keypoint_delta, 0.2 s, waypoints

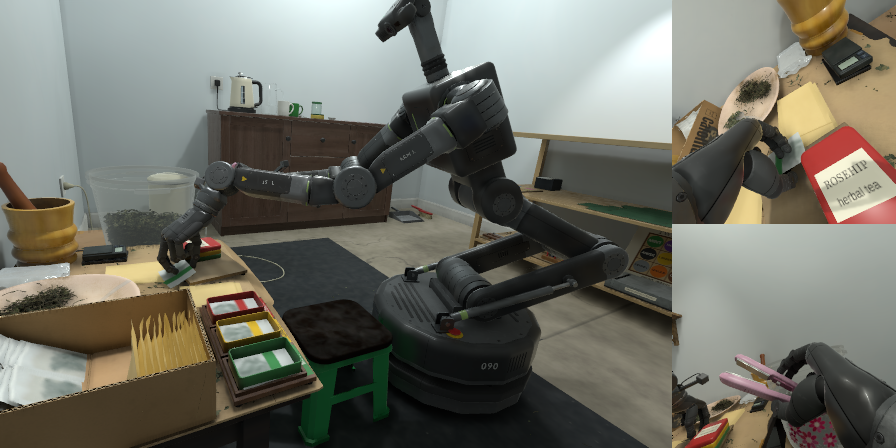R -328 219 1183, -23 24 -94, -79 -61 3, 35, tips 12 21 124, 24 71 125, 6 70 125, -10 41 61, -22 40 55. L -329 351 776, 4 100 3, 75 -5 66, 27, tips 15 -26 125, 24 -68 125, 6 -67 125, -10 -40 66, -21 -39 59. Base. Camera 379, 2 28 96, 100 -8 0

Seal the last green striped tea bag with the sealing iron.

R500499500488492500513510499t501505500i500498500m500500500r500500500l500500500 L498501499494500493507499505t500495500i500503500m500505500r500500500l500500500 B500500500
